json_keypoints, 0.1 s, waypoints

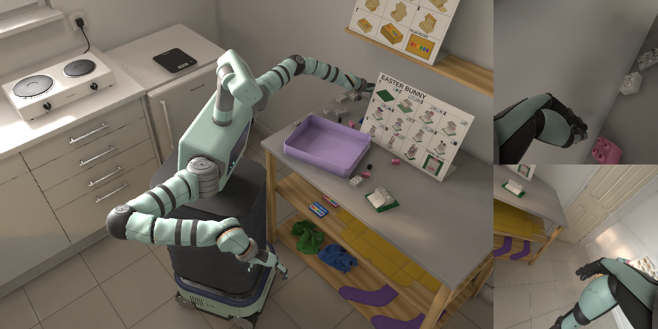R 378 -419 213, 0 0 -100, 99 17 0, 81, tips 13 -10 103, 18 89 104, 3 90 105. L 539 741 62, 34 22 -91, -77 -49 -41, 0, tips 12 -34 104, 19 -42 105, 3 -41 105. Base. Camera 611 -1044 1298, -29 66 -70, 93 36 -5
{"right": {"points": [378.3, -418.5, 332.8, 328.7, -427.2, 212.8, 427.8, -410.0, 212.7], "thumb": [12.7, -10.5, 103.3], "index": [17.8, 89.1, 104.2], "middle": [3.4, 89.7, 105.2]}, "left": {"points": [498.1, 715.0, 171.8, 531.5, 736.2, 58.1, 546.9, 746.1, 66.2], "thumb": [12.1, -34.1, 104.3], "index": [18.6, -41.5, 105.4], "middle": [3.3, -40.8, 104.8]}, "base": [0.0, 0.0, 0.000]}

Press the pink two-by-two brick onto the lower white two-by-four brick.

{"right": {"points": [377.8, -417.9, 332.4, 329.3, -427.7, 212.1, 428.3, -409.8, 212.7], "thumb": [12.6, -10.3, 103.3], "index": [17.8, 89.0, 104.3], "middle": [3.4, 89.6, 105.3]}, "left": {"points": [497.6, 715.1, 171.4, 531.1, 736.3, 57.7, 546.6, 746.4, 66.0], "thumb": [12.8, -36.9, 103.8], "index": [18.2, -39.4, 104.9], "middle": [3.4, -40.8, 104.0]}, "base": [0.3, -0.1, 0.000]}
